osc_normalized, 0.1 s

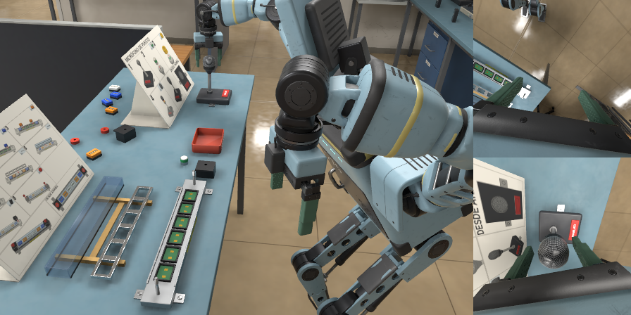R 327 -745 1019, 1 -1 -100, -100 10 -1, 76. L 440 345 1174, 0 0 -100, 0 100 0, 110. Base. Camera 679 820 1604, -25 -80 -55, -96 28 1

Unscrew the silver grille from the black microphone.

[-0.001, 0.004, -0.002, 0.000, 0.000, 0.000, -0.39, 0.000, 0.000, 0.000, 0.000, 0.000, 0.000, -1.00, 0.000, 0.000, 0.000]
